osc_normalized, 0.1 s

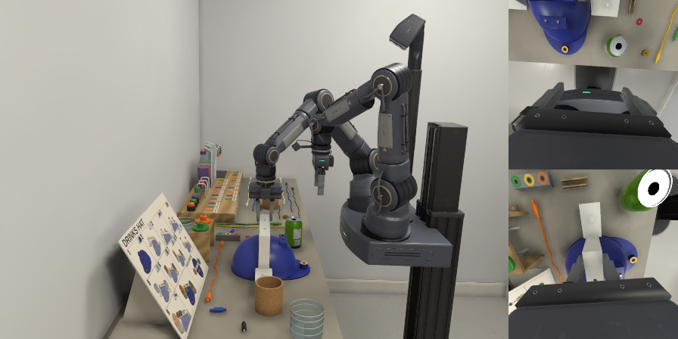R 465 82 156, 0 0 -100, -100 -2 0, 33. L 276 42 260, 0 0 -100, 0 -100 0, 110. Base. Camera 439 1536 648, 4 -98 -22, -100 -5 2

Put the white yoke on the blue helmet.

[0.000, 0.000, -0.012, 0.000, 0.000, 0.000, 1.00, 0.000, 0.000, 0.000, 0.000, 0.000, 0.000, -1.00, 0.000, 0.000, 0.000]
